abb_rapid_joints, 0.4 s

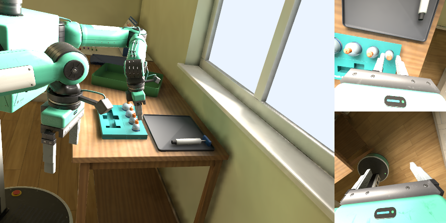R joints 132 79 -116 125 -75 98 -135, 421 -396 242, 0 0 -100, 0 -100 0, 110. L joints 91 43 -98 124 74 -87 105, 502 168 97, 21 9 -97, 40 -92 0, 31. Torso joints 581. Base. Camera 652 -928 633, -3 91 -41, 98 11 18
T_ROB_R: MoveAbsJ [131.9,79.2,-116.4,124.7,-75.5,97.9,-135.2], vmax, fine, tool0;
T_ROB_R: g_MoveTo 110.0;
T_ROB_L: MoveAbsJ [91.0,43.1,-97.9,123.5,73.8,-87.0,104.9], vmax, fine, tool0;
T_ROB_L: g_MoveTo 31.3;
Set_torso [580.5];
Set_base [0.0,0.0,0.0];

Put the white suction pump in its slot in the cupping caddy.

T_ROB_R: MoveAbsJ [131.8,79.3,-116.5,124.8,-75.6,97.8,-135.3], vmax, fine, tool0;
T_ROB_L: MoveAbsJ [90.3,40.0,-95.8,107.8,78.7,-85.1,93.2], vmax, fine, tool0;
T_ROB_L: g_MoveTo 41.6;
Set_torso [581.3];
